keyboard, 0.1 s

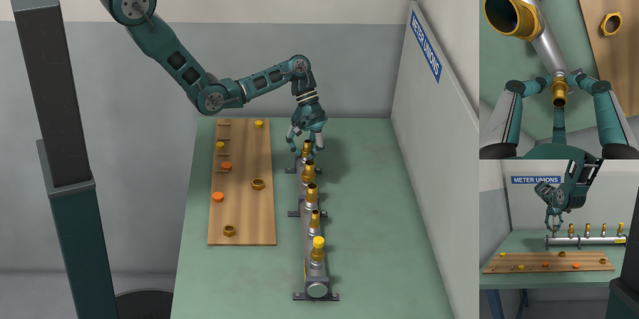R 190 1028 1425, 0 100 0, -55 0 83, 27, tips 0 -22 153, 19 11 153, -19 11 153. Base. Camera 1960, 0 60 80, 100 0 0

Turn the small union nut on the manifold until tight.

> q12 z4 index 1 0 0
